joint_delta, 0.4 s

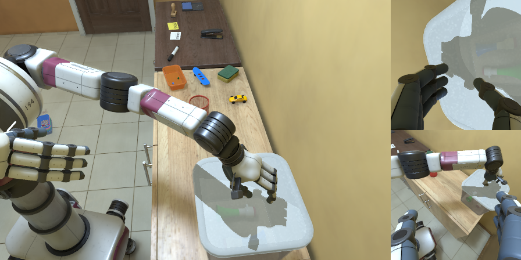R joints 170 57 50 129 -47 -41 84, 398 -110 516, 47 64 -61, 87 -47 17, 126, tips 0 -75 145, 23 74 147, 0 74 147, -23 74 147. L joints 88 -8 117 25 48 69 -152, 804 20 267, 57 -4 -82, -82 5 -57, 43, tips 0 40 146, 23 -21 147, 0 -21 146, -23 -21 147. Torso joints 337. Camera 711 -366 903, -14 66 -74, 98 20 -1

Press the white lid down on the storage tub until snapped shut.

R499500500500500500499500 L527523496558509545522545t500520498i500473500m500472500r500473500
